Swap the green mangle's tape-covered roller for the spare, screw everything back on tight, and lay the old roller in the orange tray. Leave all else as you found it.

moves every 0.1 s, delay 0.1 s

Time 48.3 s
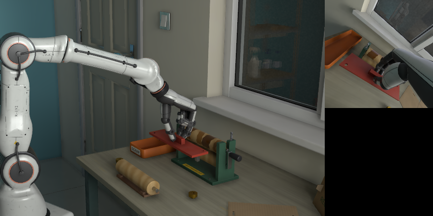C516 R513645669503600501585497552010t521551676i534583678m509583677r486560579l469560572e393557609

R482538492
R488531494500500500500
R494523497
R498516499
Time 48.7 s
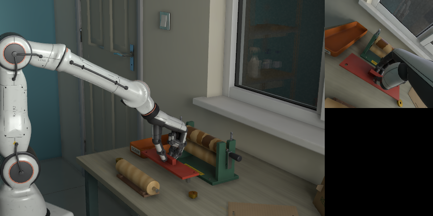C516 R506662666503600501585497552010t521551676i534583678m509583677r486560579l469560572e391557608

R499511499
hold
R500499499
hold
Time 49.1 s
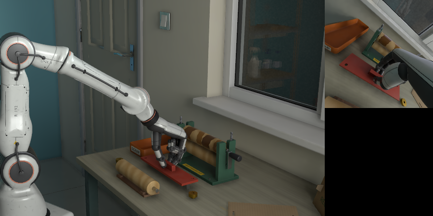C516 R506666666503600501585497552010t521551676i534583678m509583677r486560579l469560572e393557609

R499498500
R499499500t502519494i498491497m499491496
Rt500505499i500498499m500498499
Rt500499500i500501500m500501500
Rt500499500i500501500m500501500
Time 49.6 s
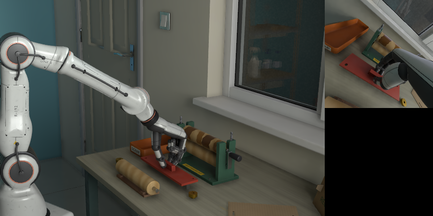C516 R506666666503600501585497552012t521550677i534584678m509583678r486560579l469560572e393557609

Rt500499500i500502500m500502500
Rt500498500i500502500m500502500
Rt500493500i500507500m500507500r500499502l500499502
Rt500488500i500512500m500511500r500496505l501497507
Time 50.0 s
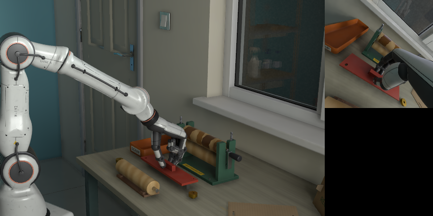C516 R506666666503600501585497552018t521548677i534587678m509586678r486560579l469560573e393557609

Rt500484500i500516500m500515500r500498508l500498505
Rt500483500i500517500m500516500r500499506l501498507
Ri500510500r500500503l501498505
Rr500500503l501498504
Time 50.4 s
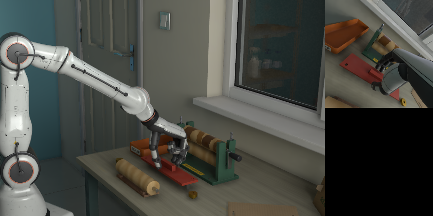C516 R506666666503600501585497552056t521528677i534606678m509605678r486557588l469556581e393557609

Rr500500503l501500502
Rr500500503l501500502
R500497500r500500503
R500490500r500500503l500500501
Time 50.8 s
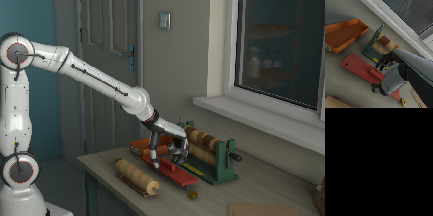C516 R506666666503600501585497552062t521525677i534608678m509608678r486557592l470555584e393557609

R501481500
R504474502
R509469504
R517464508
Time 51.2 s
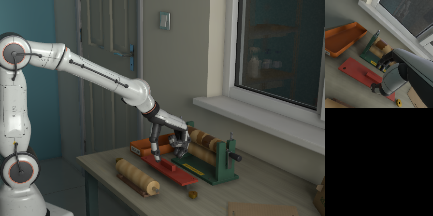C516 R508656667503600501585497552062t521525677i534608678m509608678r486557594l470555585e391557608

R524462511500500501500
R528463513
R530466514
R534470515500500500500
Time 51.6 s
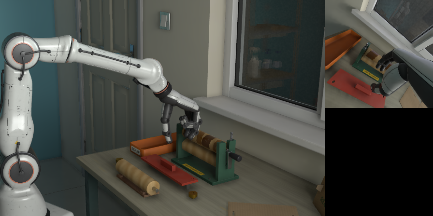C516 R518641671502600501585498552062t521525677i534608678m509608678r486557594l470555585e396558610

R537478516
R537491517500500500500
R533501516500500500500
R524506511
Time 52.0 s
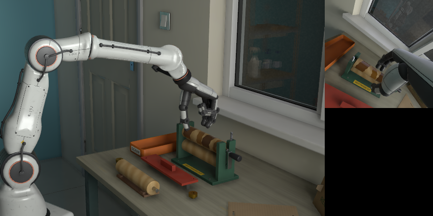C516 R534634678500600500585500552062t521525677i534608678m509608678r486557594l470555585e411560616

R515505507
hold
R500499500
hold
